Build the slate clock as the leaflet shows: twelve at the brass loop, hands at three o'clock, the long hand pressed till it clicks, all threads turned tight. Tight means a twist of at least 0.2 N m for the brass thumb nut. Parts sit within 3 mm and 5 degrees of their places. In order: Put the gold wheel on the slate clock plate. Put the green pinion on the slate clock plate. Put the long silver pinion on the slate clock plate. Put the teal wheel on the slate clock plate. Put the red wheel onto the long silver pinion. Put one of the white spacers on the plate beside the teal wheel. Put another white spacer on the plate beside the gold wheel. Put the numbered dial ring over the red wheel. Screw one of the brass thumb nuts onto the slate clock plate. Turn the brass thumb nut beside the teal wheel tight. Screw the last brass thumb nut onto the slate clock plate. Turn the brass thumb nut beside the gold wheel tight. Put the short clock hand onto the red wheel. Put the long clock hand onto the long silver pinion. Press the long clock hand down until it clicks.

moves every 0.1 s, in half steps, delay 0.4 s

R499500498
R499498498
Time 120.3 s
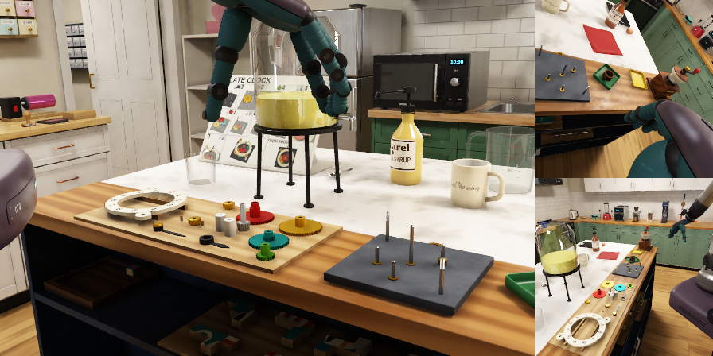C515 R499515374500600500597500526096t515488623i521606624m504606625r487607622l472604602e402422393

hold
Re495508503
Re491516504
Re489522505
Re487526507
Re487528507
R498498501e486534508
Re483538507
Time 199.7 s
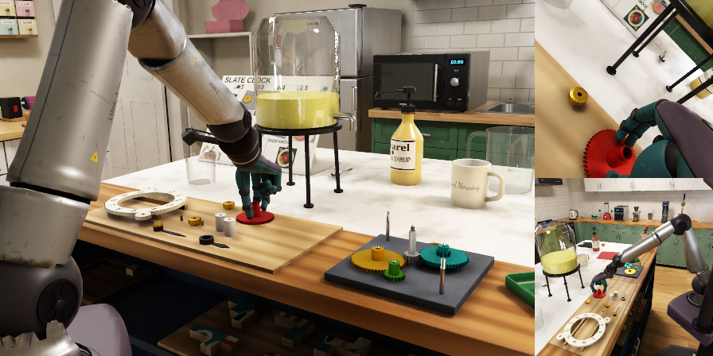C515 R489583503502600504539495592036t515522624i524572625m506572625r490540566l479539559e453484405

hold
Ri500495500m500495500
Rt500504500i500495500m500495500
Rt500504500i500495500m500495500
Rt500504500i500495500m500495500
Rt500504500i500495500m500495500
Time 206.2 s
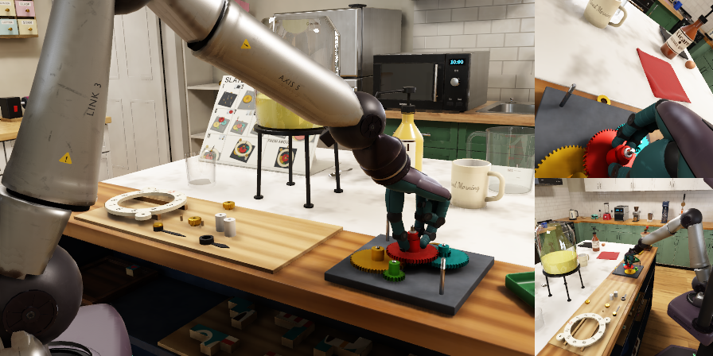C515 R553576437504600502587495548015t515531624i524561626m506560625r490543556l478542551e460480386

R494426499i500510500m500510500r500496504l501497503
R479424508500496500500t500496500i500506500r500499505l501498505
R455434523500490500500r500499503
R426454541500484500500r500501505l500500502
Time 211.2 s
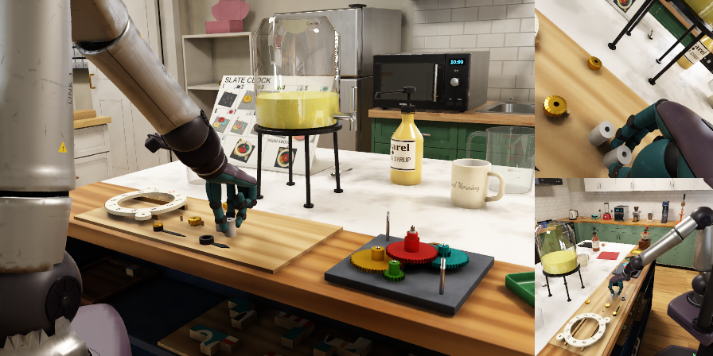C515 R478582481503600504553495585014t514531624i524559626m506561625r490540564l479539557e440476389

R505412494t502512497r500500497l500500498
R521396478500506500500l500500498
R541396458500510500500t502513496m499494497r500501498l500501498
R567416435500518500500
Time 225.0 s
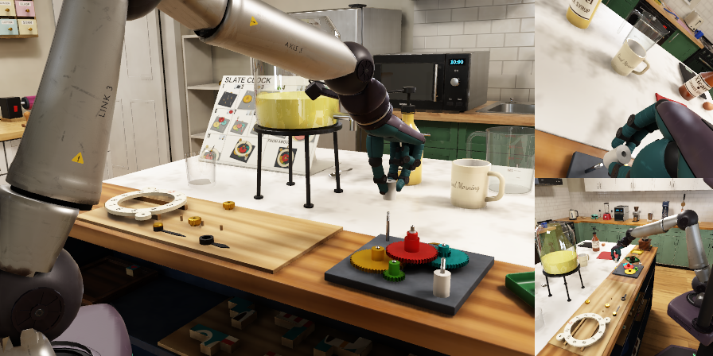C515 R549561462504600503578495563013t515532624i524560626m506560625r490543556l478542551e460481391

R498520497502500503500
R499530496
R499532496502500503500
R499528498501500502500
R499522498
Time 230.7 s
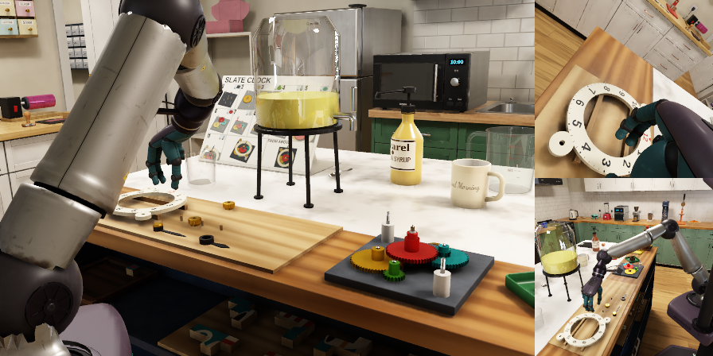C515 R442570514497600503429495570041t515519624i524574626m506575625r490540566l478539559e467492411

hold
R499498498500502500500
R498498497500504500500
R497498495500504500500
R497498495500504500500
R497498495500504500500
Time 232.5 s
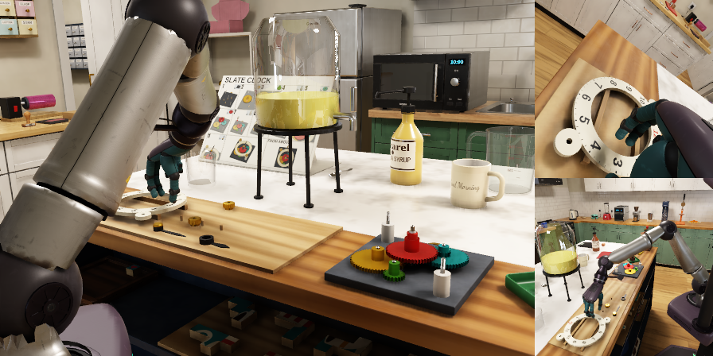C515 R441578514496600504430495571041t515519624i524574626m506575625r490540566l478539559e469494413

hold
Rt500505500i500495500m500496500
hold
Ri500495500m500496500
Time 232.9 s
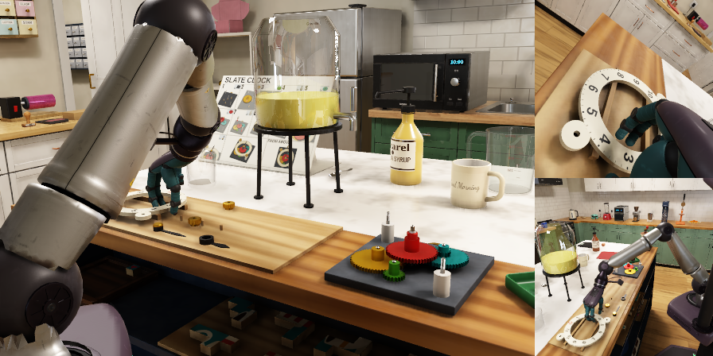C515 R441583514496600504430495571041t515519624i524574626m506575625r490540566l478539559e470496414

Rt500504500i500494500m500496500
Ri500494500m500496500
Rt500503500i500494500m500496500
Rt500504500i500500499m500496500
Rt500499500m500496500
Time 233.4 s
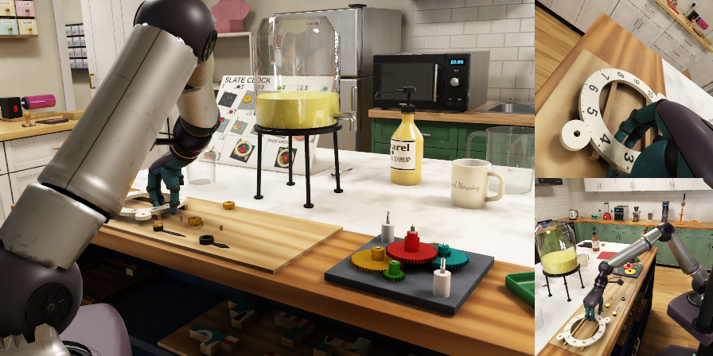C515 R441583514496600504430495571032t515523624i524570626m506571625r490540566l478539559e470496414

Ri500501500m500496500
Rt500505499i499497500m500498499
Rt501518495i499492498m500495497r500500498l501500498
Rt503528491i498487496m500491495r500500497
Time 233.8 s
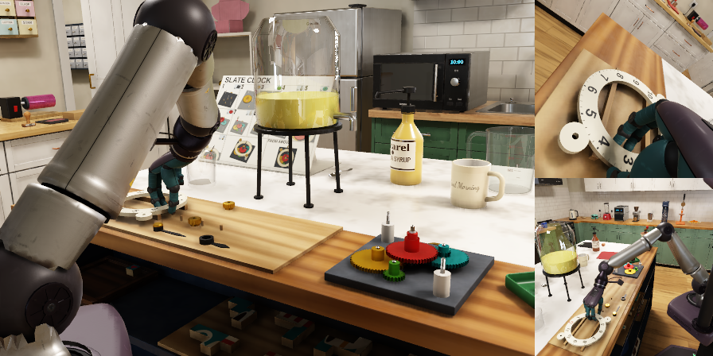C515 R441583514496600504430495571024t515526624i524565626m506566625r490540566l478539559e470496414

R498496497t503528490i498487496m500488495l501501497
R498486497t503526491r500500497
R500470497i498486496r500500497l501500498
R505442494m499487495l500500498
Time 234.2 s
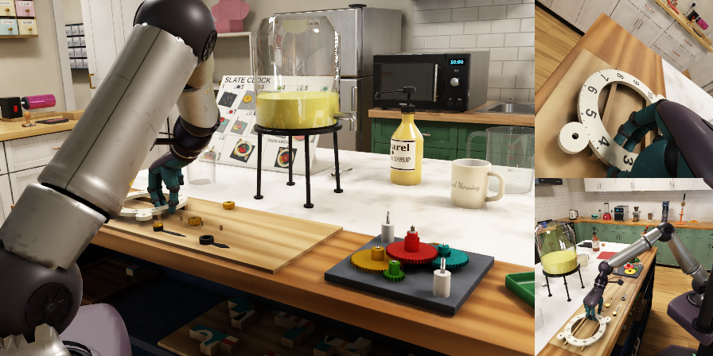C515 R441583514496600504430495571022t515527624i523564625m506564625r490540566l478539559e470496414

R515416487i499486495r500500497l500500498
R537404469
R561408451r500501497l500501498e490464441
R584430435e499468434
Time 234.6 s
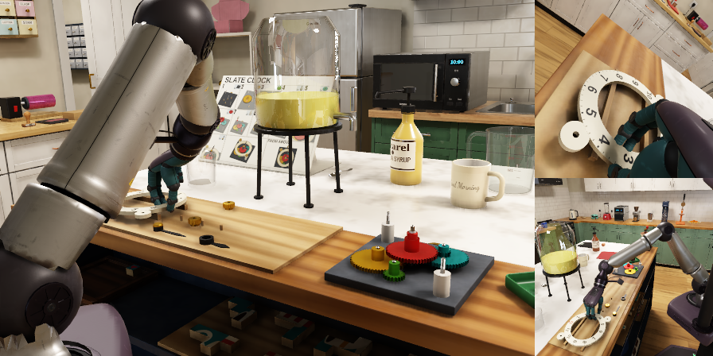C515 R441581514496600504430495571020t515529624i523564625m507565625r490540562l479540556e470495414

R597452426
R605474420r500501498l500501498
R608486418
R609494415
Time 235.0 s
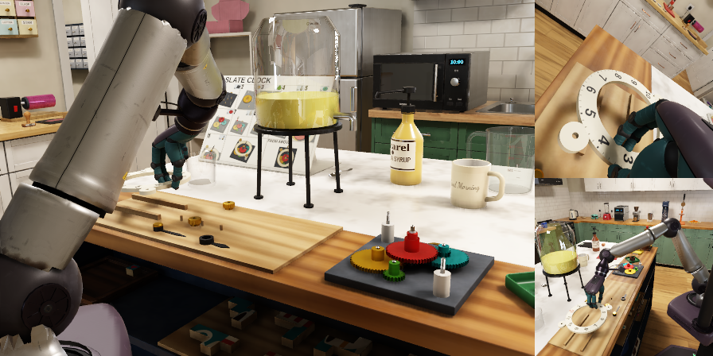C515 R446567510496600504430495572020t515529624i524564625m507564625r490540559l479540553e468490406

R609498415500502500500r499502499
R609498415
R610498416
R610498416
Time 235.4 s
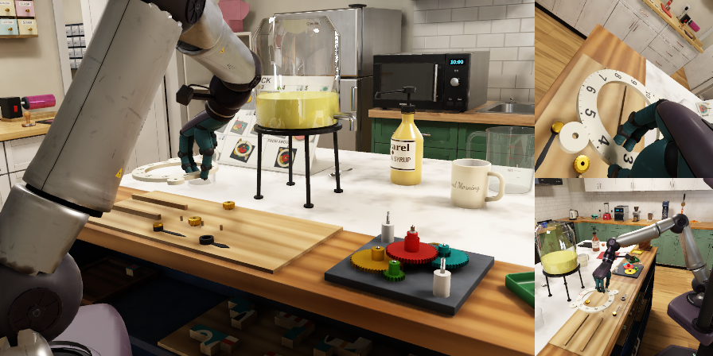C515 R464561497496600504430494572020t515529624i524564625m507564625r490542556l478542551e470486395

R610498416
R609498415
R609498415
R609498415
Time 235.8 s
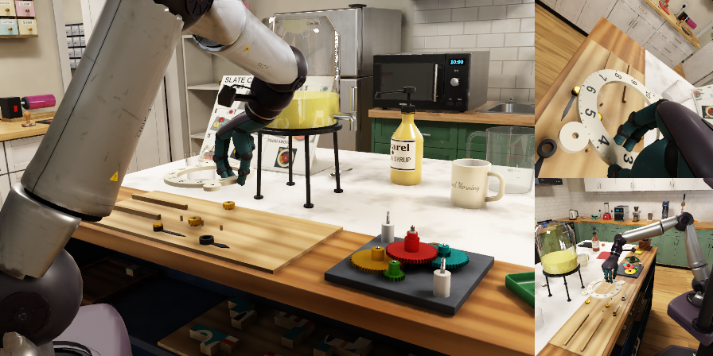C515 R483561483496600504431494572020t515529624i524563625m507564625r490543556l478542551e473485386

R610498416
R610500416
R610500416
R609498415500502500500
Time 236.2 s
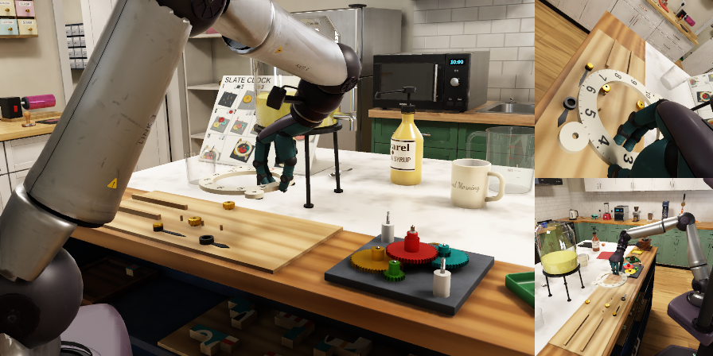C515 R503561469496600504431494572020t515529624i524564625m507564625r489543556l478542551e477486380

R609498415
R609498415
R610498416
R610500416
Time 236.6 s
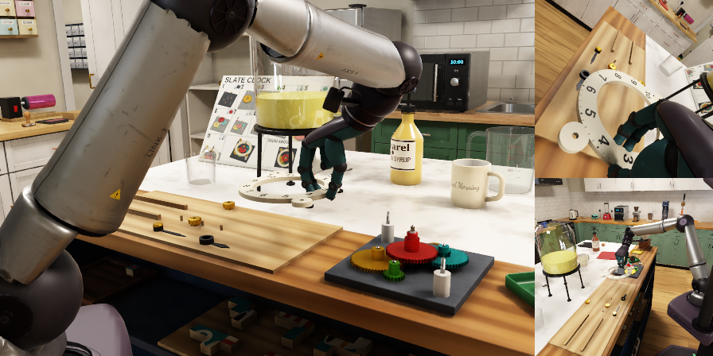C515 R522561455496600504431494572020t515529624i524564625m507564625r489543556l478542551e484490376

R608502418
R602506419
R594512425
R571518444
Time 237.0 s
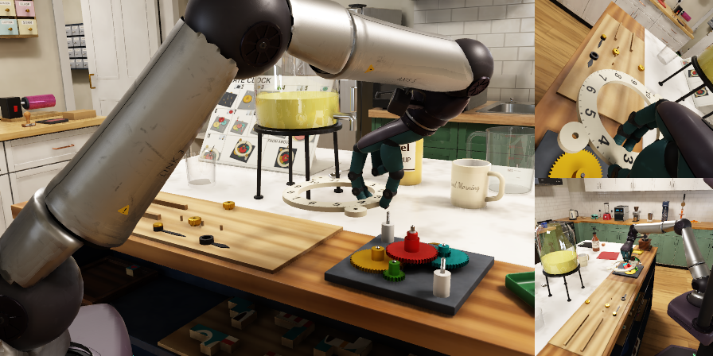C515 R541561441496600505432494573020t515529624i524564625m507564625r489543556l478542551e493497372

R545520463
R520516483t504526490
hold
hold
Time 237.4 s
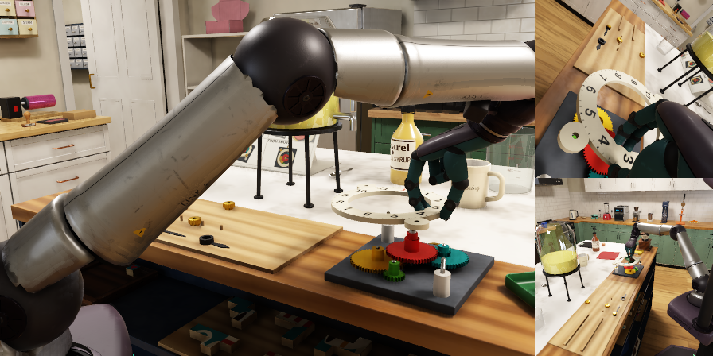C515 R560562427496600505432494573020t515529624i524563625m507564625r489543556l478542551e503509372

hold
hold
hold
R498510497501500502500
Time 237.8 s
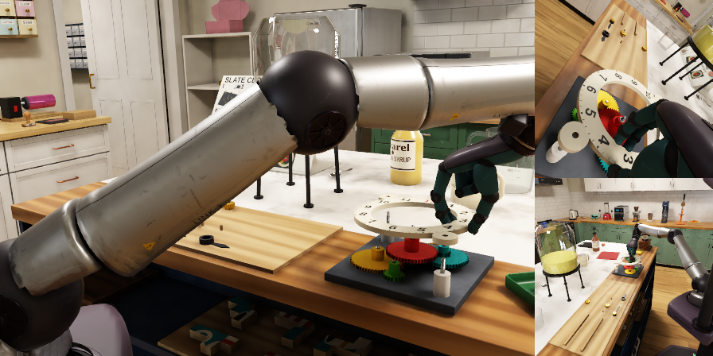C515 R566565423496600504432494573020t516529624i524564625m507564625r489543556l478542551e507515372

R498520497503500505500
R498530497
R498532497
R498528497
R498522497
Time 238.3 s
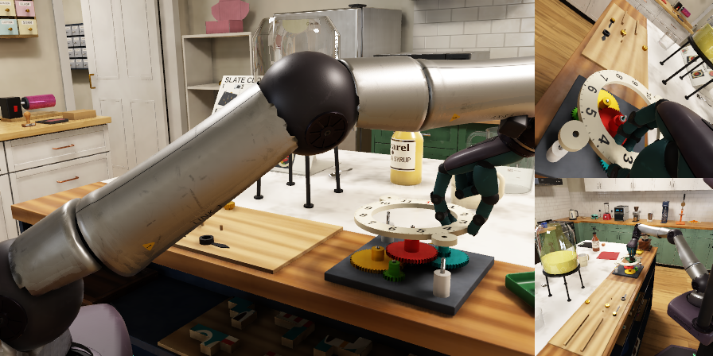C515 R566566423496600504432494573020t516529624i524564625m507564625r489543556l478542551e507515372

hold
R499504498502500499500
R499500498
hold
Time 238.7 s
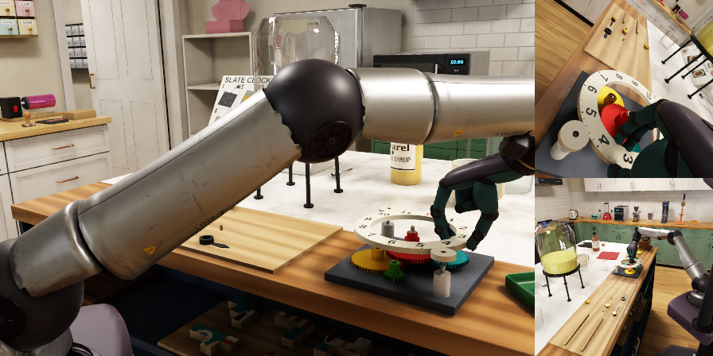C515 R566571423494600506432492573020t516529624i524564625m507564625r489543556l478542551e508517371

hold
R499506498
R497516500
R497520500
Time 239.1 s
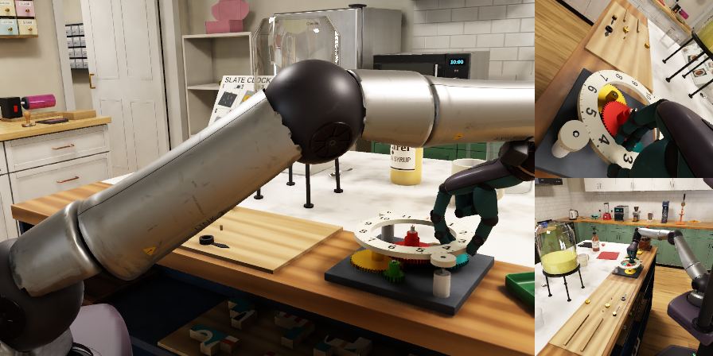C515 R566572423495600506432492573020t516529624i524564625m507564625r489543556l478542551e508517371

R496518498
R498512497
hold
hold
Rt503525491m498486494
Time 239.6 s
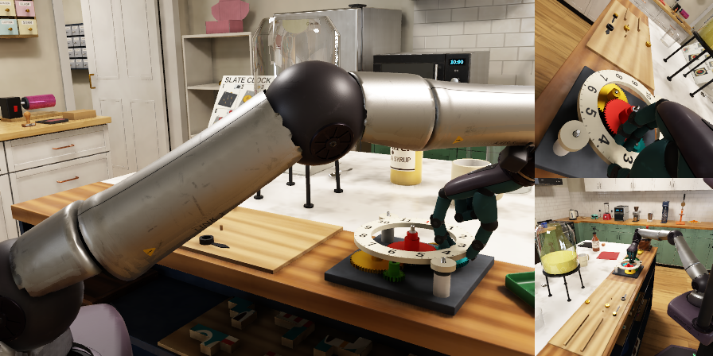C515 R566575423495600506432492573020t516529624i524564625m507564625r489543556l478542551e509517371

hold
R499498498
Rt502513496i499493498m500493497
R499496498t501500500i501500500m501500500
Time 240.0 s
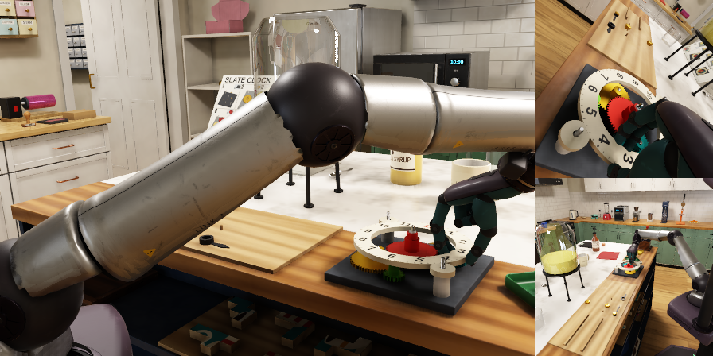C515 R566576423495600506432492573020t516530624i524564625m507564625r489543556l478542551e509517370

R499490498t500498500i500502500m501502500
R497480500t500496500i500504500m500504500
R497460500t500492500i500508500m500508500r500499502l500499501
R497436500t500492500i499508500m500508500r501496503l501497503
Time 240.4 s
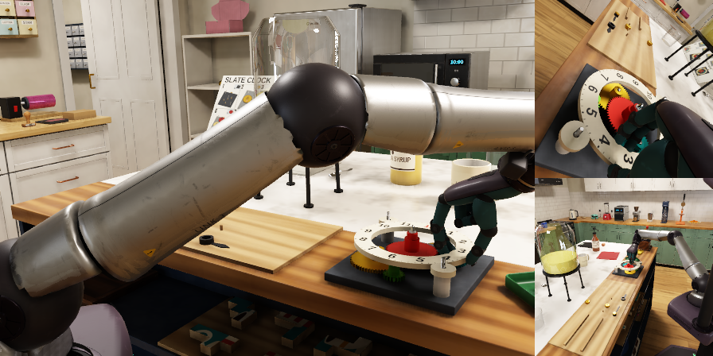C515 R566576423495600506432492573021t516529624i524564625m506565625r489543556l478542551e509518370

R486426505500502500500t500495500i499505500m500505500r500499505l500499504
R467430519500506500500m500501500r500499503l500499503
R441446537498510501500r500501505l500501504
R415464556497514500500l501499504e434416498
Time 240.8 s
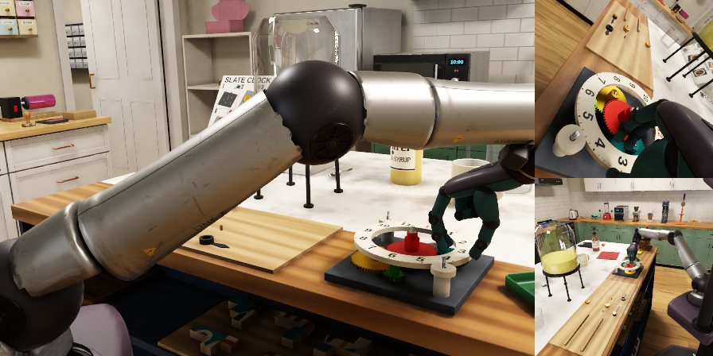C515 R566572423495600506432492573034t516523624i524571625m506571625r490542557l478541551e509517371

R397478569499516498500r500501503l501499504
R389490575499518498500t499500500r500500502
R387496576499518498500
R387498576499518498500r500499501
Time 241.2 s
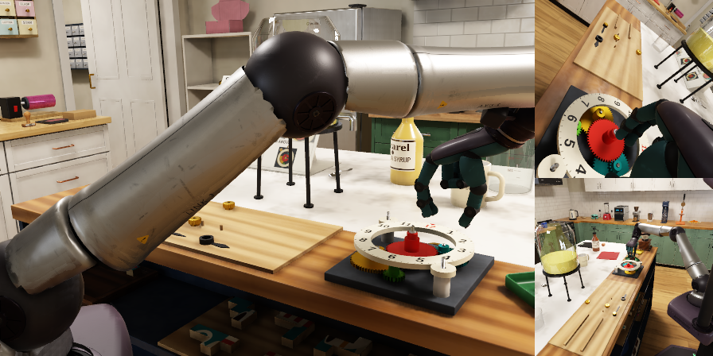C515 R560561427495600506435492575040t516519624i523574625m506574625r490541562l478540556e504510371

R387498576499518498500r500499501
R389498575499518498500
R389498575497518500500
R387498576497516500500
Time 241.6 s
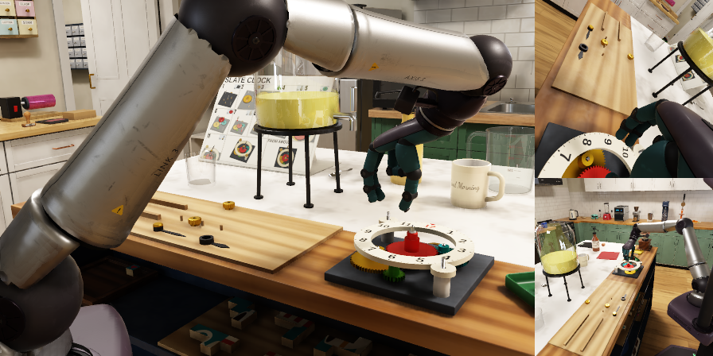C515 R541560440496600505443494582040t515519624i523574625m506574625r490541565l479539559e491495371

R387498576500518500500
R389498575500518500500
R388498573499518498500
R389498575499516498500
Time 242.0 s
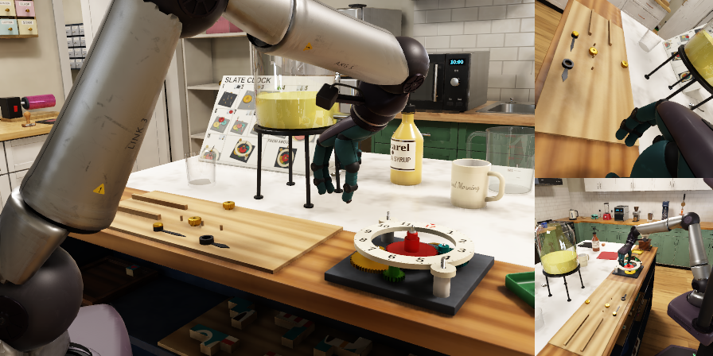C515 R522560453498600503452496587040t515519624i523574625m506574625r490540566l479539559e478486372

R389498575499516498500
R389498575499518498500
R389500575499518498500
R386504574499518498500
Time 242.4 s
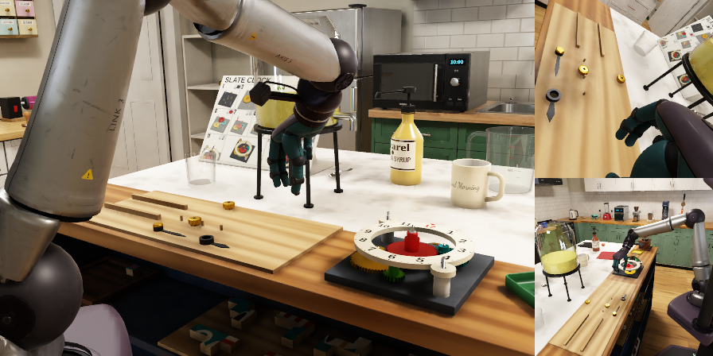C515 R503560467498600502461497592040t515519624i523574625m506574625r490540566l479539559e467481375

R388510573500518500500
R389518572500518500500
R398532568500516500500
R410550560499514498500
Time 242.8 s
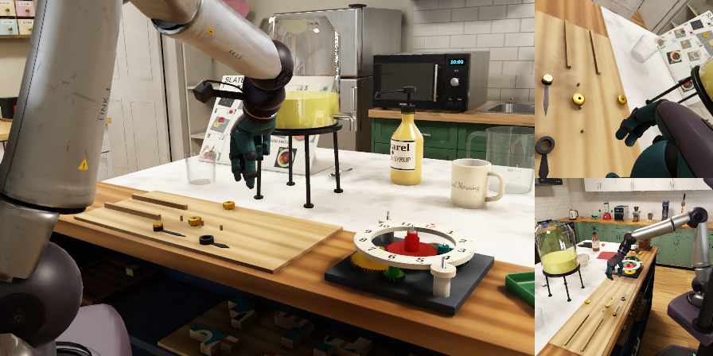C515 R484560480499600501471499596040t515519624i523574625m506574625r490540566l479539559e459478379

R431558544499510498500
R457552526
R481536511
R494520502
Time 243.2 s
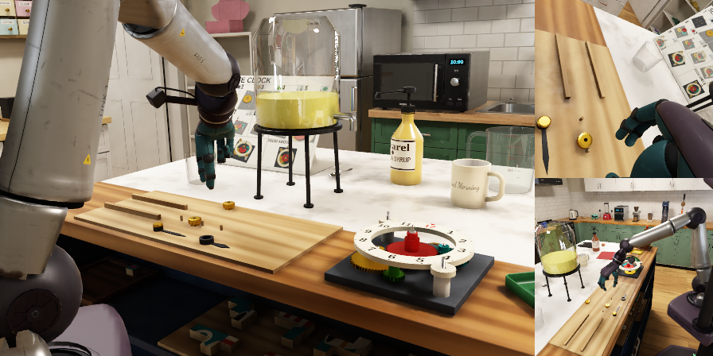C515 R466564492500600500481500598040t515519624i523574625m506574625r490540566l479539559e455478385

hold
hold
R499498496
hold
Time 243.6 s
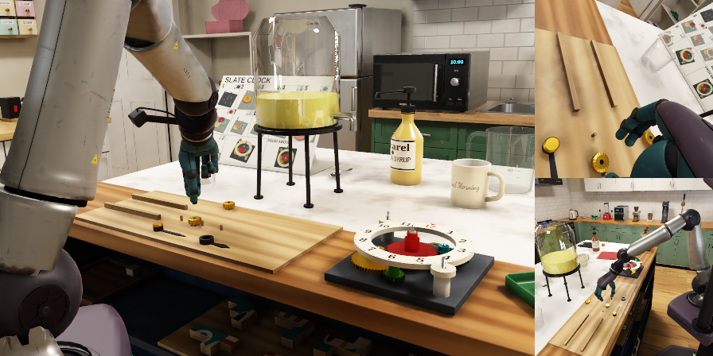C515 R459572497500600500484500599040t515519624i523574625m506574625r490540566l479539559e455480392

R499500496
R500510497
R499522496
R500542497
R499554496
R498552497
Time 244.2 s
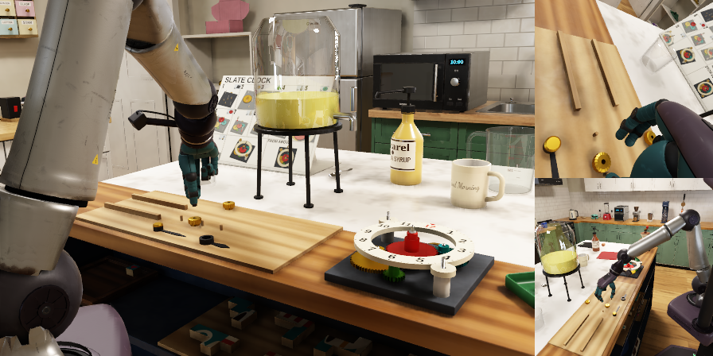C515 R459573497500600500484500599040t515519624i523574625m506574625r490540566l479539559e456480393

R498540497
R499522498
hold
hold
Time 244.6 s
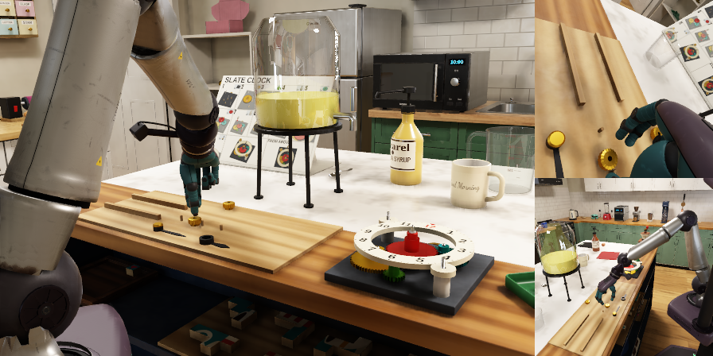C515 R459579497500600500484500599040t515519624i523574625m506574625r490540566l479539559e458481395

hold
hold
Rt500504501i500495500m500495500
hold
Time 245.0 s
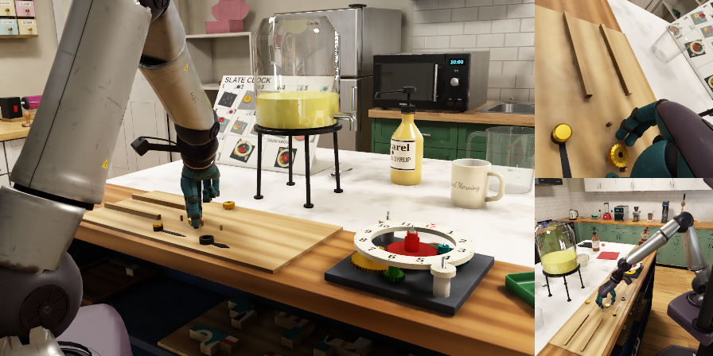C515 R459585497500600500484500599040t515519624i523574625m506574625r490540566l479539559e460483397

Rt500504500i500495500m500495500
Rt500506500i500495500m500495500
Rt500506500i500495500m500495500
Ri500495500m500495500
Rt500505500i500494500m500495500
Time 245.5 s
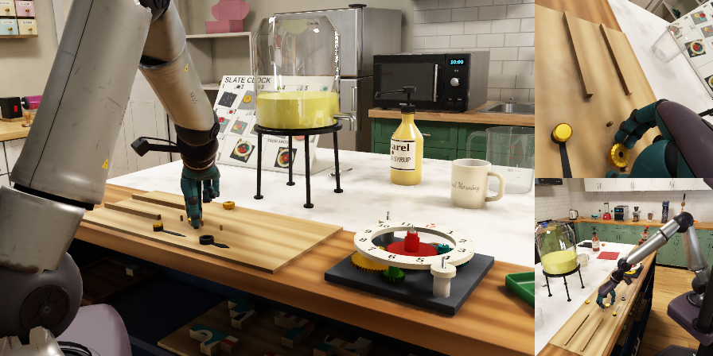C515 R459585497500600500484500599032t515522625i523570625m506570625r490540566l479539559e460483398

Rt500501500i500499500m500497500
Rt501507498i500498499m500498499
Rt501513496i499496498m500496497r500500497l500501498
Rt502516495i499493498m500494497l501500497
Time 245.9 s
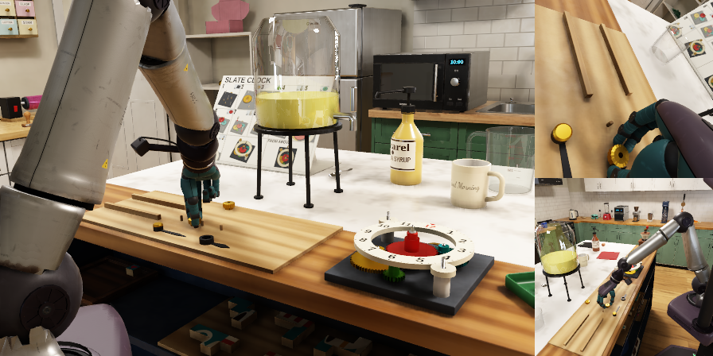C515 R459585497500600500484500599022t515527625i524565626m506564626r490540566l479539559e460483398

Rr500500497l501501497
R499492498i499492497m499492497r500500497l501501497
R499480498r500500497
R500454497r500500497l500500498
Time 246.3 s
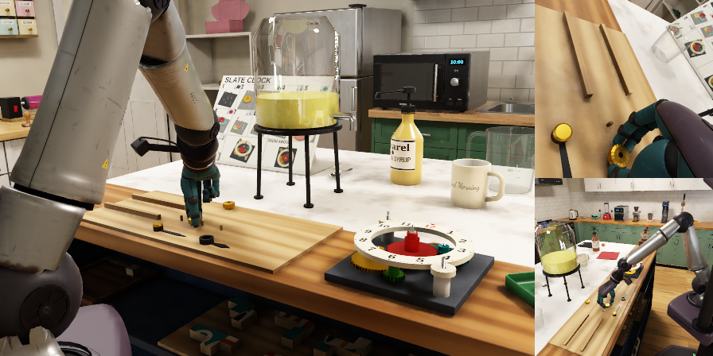C515 R459585497500600500484500599020t515530624i524564625m506564625r490540564l478539558e460483398

R504424492t501514496i499492498r500500497l500500498
R516402481500496500500
R536394464500488500500r500501498l500501498
R560406443500480500500
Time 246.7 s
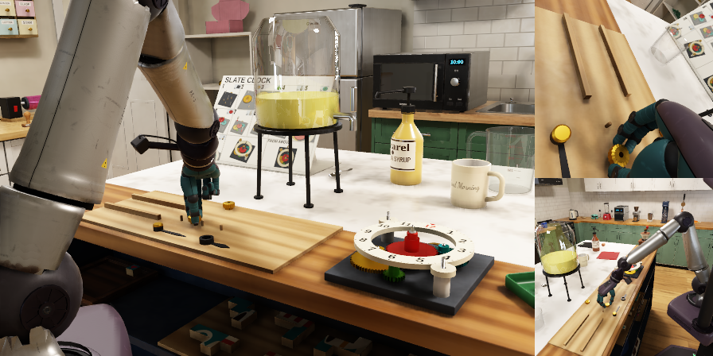C515 R459583497500600500484500599019t515530624i524564625m506563625r490540561l479540555e460483397

R580428426501474502500
R593454414501470502500m500494498r499501499l500501499e508492453
R600474409500468500500e518498463
R603488407500466500500e528504470
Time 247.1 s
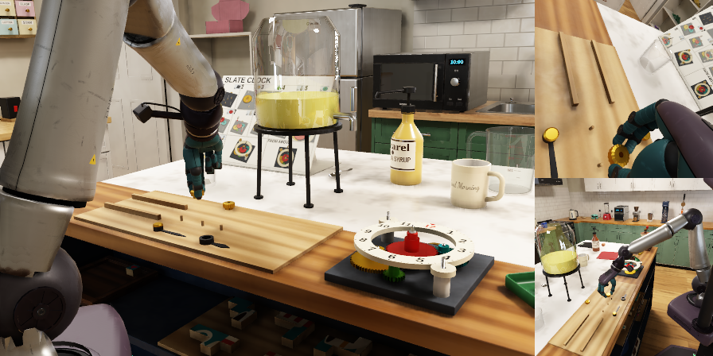C515 R463567494500600500480500598019t515530624i524563625m506563625r490541558l479541552e456479389

R603496404500466500500m500493497r500501499
R603498404500466500500
R603498404500468500500
R603498404498468501500
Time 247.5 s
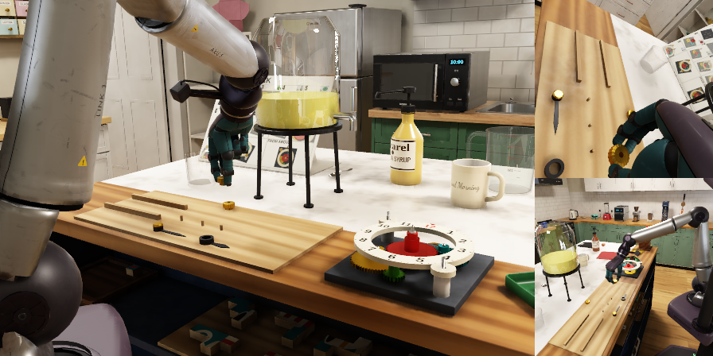C515 R479560479501600500464500593019t515530624i524563625m506563625r490542557l478542551e457478380

R603498404498468501500
R603500404498466501500
R603500404500466500500
R603500404500466500500
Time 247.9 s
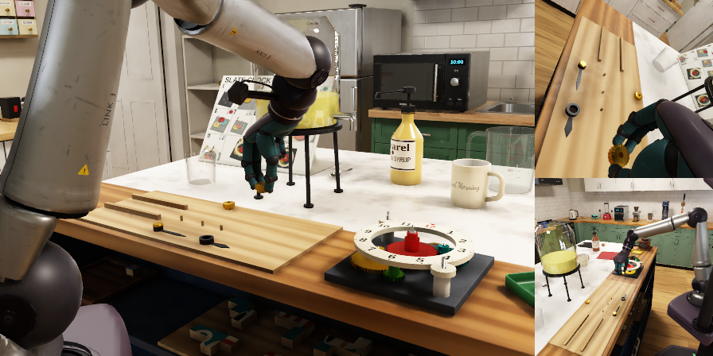C515 R497559463500600501446500584019t515530624i524563625m506563625r490542556l478542551e463479375

R602498405499468498500
R602498405499468498500
R602498405499468498500
R603500404500466500500
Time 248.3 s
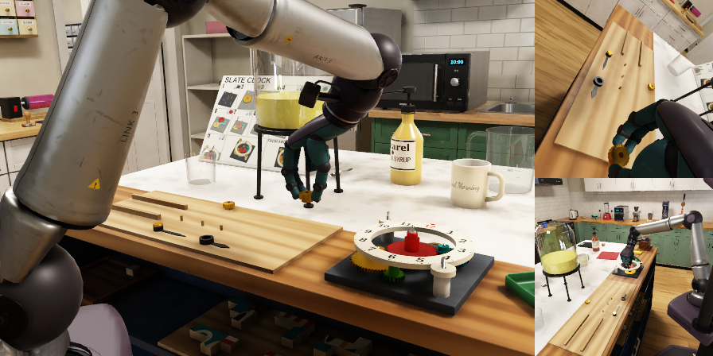C515 R515559448500600501430499572019t514530624i524563625m506563625r490542556l478542551e474484372

R603502404498466501500
R600506406498468501500
R595510412497470500500t503514496i498492498
R578514427499474498500
